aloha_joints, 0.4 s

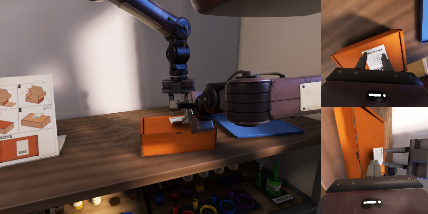R joints -11 10 -70 103 69 -25 -88, 370 16 99, 85 3 -52, 52 -6 85, 0. L joints 85 9 -111 83 -67 -2 128, 455 6 105, 0 0 -100, -58 -81 0, 42. Torso joints 854. Base. Camera -133 234 293, 93 -25 -26, -27 -96 -5
[1.480, 0.165, -1.944, 1.443, -1.174, -0.040, 2.235, 0.38, -0.191, 0.176, -1.216, 1.791, 1.202, -0.432, -1.529, 0.00, 0.854, 0.000, 0.000, 0.000]

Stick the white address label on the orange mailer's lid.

[1.440, 0.151, -1.964, 1.398, -1.140, -0.058, 2.207, 0.38, -0.189, 0.175, -1.213, 1.790, 1.199, -0.438, -1.529, 0.12, 0.854, 0.000, 0.000, 0.000]
